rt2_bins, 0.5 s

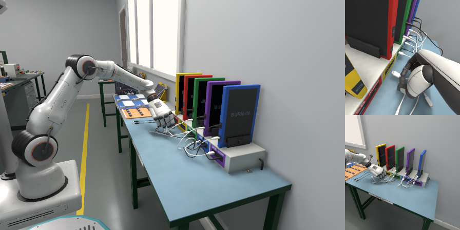R 706 124 26, 36 -7 -93, -11 -99 3, 0, tips 24 56 155, 27 74 157, 9 64 89, -14 61 80, -31 59 73. Base. Camera 187 -812 452, 47 83 -30, 88 -48 2

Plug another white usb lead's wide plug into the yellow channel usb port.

0 132 127 124 127 127 124 255 127 123 131 127 132 131 128 128 127 128 128 128 128 128 127 128 128 128
